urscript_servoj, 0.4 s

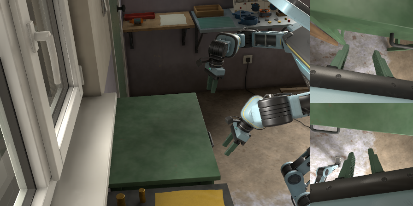R joints 100 56 -68 115 76 -91 36, 498 -263 213, 16 6 -98, 33 -94 0, 31. L joints 122 18 -124 116 42 -69 113, 484 64 89, 53 -3 -85, -6 -100 -1, 55. Torso joints 374. Base. Camera 786 1362 1058, 0 -87 -49, -100 4 -6
servoj([1.7433, 0.9756, -1.1897, 2.0076, 1.3349, -1.5948, 0.6360]) # right
rq_move(183) # right
servoj([2.1208, 0.3194, -2.1576, 2.0258, 0.7258, -1.1982, 1.9649]) # left
rq_move(128) # left
set_torso([0.374])
set_base([0.000, 0.000, 0.0000])

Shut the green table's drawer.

servoj([1.7459, 0.9744, -1.1777, 2.0104, 1.3378, -1.6061, 0.6370]) # right
servoj([2.3580, 0.5223, -2.1440, 2.1871, 1.1461, -1.0775, 1.6319]) # left
rq_move(115) # left
set_torso([0.371])
set_base([0.000, 0.000, -0.0001])
